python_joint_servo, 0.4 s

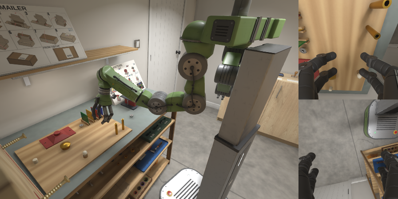R joints 72 -58 92 78 121 146 -41, 164 -463 90, 0 0 -100, 0 100 0, 126, tips 18 -74 147, 18 74 147, -18 74 147, -18 -74 147. L joints 32 -11 73 56 106 147 97, 423 482 124, -6 25 -97, -97 -25 0, 47, tips 19 31 146, 18 -32 146, -18 -31 146, -18 32 146. Torso joints 744. Base. Camera -272 745 635, 66 -58 -48, -65 -76 3
right.servo_j([1.265, -1.007, 1.598, 1.363, 2.112, 2.554, -0.724])
right.gripper.move(0.126)
right.move_thumb(0.018, -0.074, 0.147)
right.move_index(0.018, 0.074, 0.147)
right.move_middle(-0.018, 0.074, 0.147)
right.move_ring(-0.018, -0.074, 0.147)
left.servo_j([0.555, -0.195, 1.277, 0.972, 1.842, 2.559, 1.694])
left.gripper.move(0.047)
left.move_thumb(0.019, 0.031, 0.146)
left.move_index(0.018, -0.032, 0.146)
left.move_middle(-0.018, -0.031, 0.146)
left.move_ring(-0.018, 0.032, 0.146)
torso.move(0.744)
base.move(0.000, 0.000, 0.000)

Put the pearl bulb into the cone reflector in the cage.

right.servo_j([1.265, -1.008, 1.598, 1.364, 2.112, 2.554, -0.723])
left.servo_j([0.756, -0.145, 1.123, 1.051, 1.962, 2.347, 1.652])
left.move_index(0.018, -0.031, 0.146)
